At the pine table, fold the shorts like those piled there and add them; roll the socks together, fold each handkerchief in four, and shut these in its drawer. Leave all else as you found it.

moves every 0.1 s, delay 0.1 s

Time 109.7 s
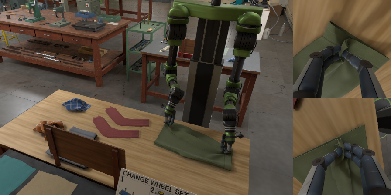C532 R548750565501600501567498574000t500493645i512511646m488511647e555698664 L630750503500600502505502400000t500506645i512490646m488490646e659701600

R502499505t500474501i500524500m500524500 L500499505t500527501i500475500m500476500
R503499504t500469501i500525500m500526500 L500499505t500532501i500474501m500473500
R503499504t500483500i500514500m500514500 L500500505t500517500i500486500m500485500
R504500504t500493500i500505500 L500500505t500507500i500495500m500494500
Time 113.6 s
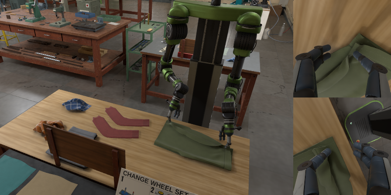C532 R558751585501600501567498574056t500463646i512536646m488536647e544691679 L635749521500600502505502400056t500537645i512464646m488464646e667699617

R504500509 L503500507
R503500507 L502500505
hold
hold
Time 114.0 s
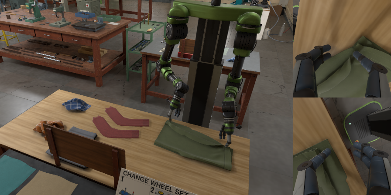C532 R559751587501600501567498574056t500463646i512536646m488536647e542690680 L635749523500600502505502400056t500537645i512464646m488464646e667699619

hold
hold
hold
R501500500
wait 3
R497495500499501501500
R492491500499502501500
R485484501499504501500
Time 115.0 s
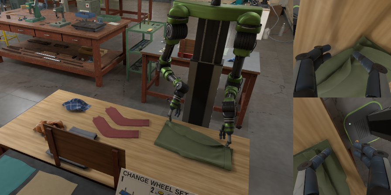C532 R559751587501600501568499574056t500463646i512536646m488536647e542690681 L635749523500600502505502400056t500537645i512464646m488464646e667699619

R479479501500505500500
R471473501499507501500
R465470500499509501500
R460468499500509501500
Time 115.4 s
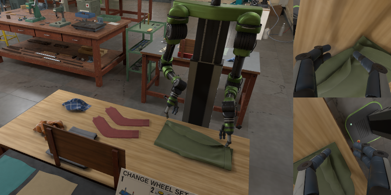C532 R551743587501600500572500569056t500463646i512536646m488536647e550689684 L635749523500600502505502400056t500537645i512464646m488464646e667699619

R457468498500509501500
R456469497500509501500
R455470496500509501500
R455471495500509500500
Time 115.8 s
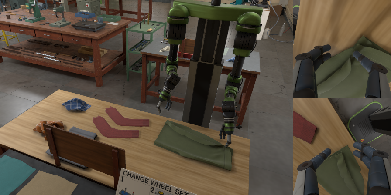C532 R536732586500600500580500560056t500463646i512536646m488536647e564691680 L635749523500600502505502400056t500537645i512464646m488464646e667699619

R454472495500509500500
R453473494500509501500
R453474493500508501500
R452475492500508501500
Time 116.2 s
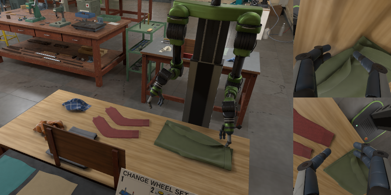C532 R520722584500600499586500551056t500463646i512536646m488536647e569696665 L635749523500600502505502400056t500537645i512464646m488464646e667699619

R452477492500508501500
R452478492501509501500
R453480491501508500500
R457483491500507500500
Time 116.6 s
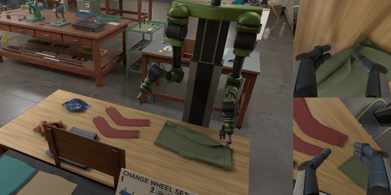C532 R503715582500600500590500543056t500463646i512536646m488536647e563700648 L635750523500600502505502400056t500537645i512464646m488464646e667699619

R463486492500506501500
R472490494500505501500
R480493496500504501500
R489496498
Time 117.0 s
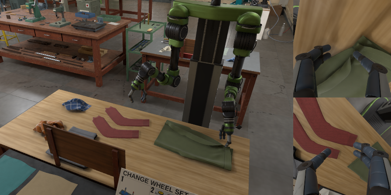C532 R491710579500600500593500536056t500463646i512536646m488536647e555701638 L635750523500600502505502400056t500537645i512464646m488464646e667699619

R495498500
hold
R500499501500500500500
hold
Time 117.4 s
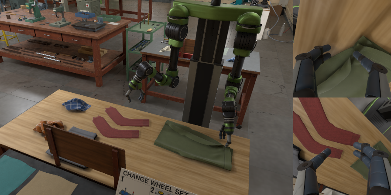C532 R488710578500600500594500535056t500463646i512536646m488536647e554701637 L635750523500600502505502400056t500537645i512464646m488464646e667698619

hold
Li500482500m500482500
Li500483500
Li500484500m500484500
Li500490500m500490500
